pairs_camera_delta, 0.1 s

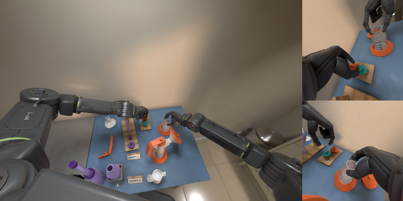R 98 128 712, -46 60 66, -19 -79 59, 25, tips 13 23 104, 20 61 105, 7 62 105, -9 36 47, -18 35 43. L -42 110 729, 7 69 72, -56 62 -54, 13, tips 12 -21 104, 13 -57 105, 5 -37 63, -8 -34 56, -18 -33 51. Base. Camera 726, 0 -65 -76

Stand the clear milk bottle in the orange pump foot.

R: position x=+6 y=+11 z=-7 rotation rx=-0.2 ry=-0.2 rz=+0.0 grip=-15 thumb thumb_x=+5 thumb_y=+32 thumb_z=-15 index index_x=-2 index_y=-19 index_z=-6 middle middle_x=-2 middle_y=-19 middle_z=-8 ring ring_x=+0 ring_y=-1 ring_z=+0 little little_x=+0 little_y=+0 little_z=+0 | L: position x=+0 y=+0 z=+0 thumb thumb_x=+0 thumb_y=-1 thumb_z=+0 index index_x=+0 index_y=+0 index_z=+0 ring ring_x=+0 ring_y=+0 ring_z=+0 little little_x=+0 little_y=+0 little_z=+0 | base forward=+0 left=+0 turn_left=+0.0
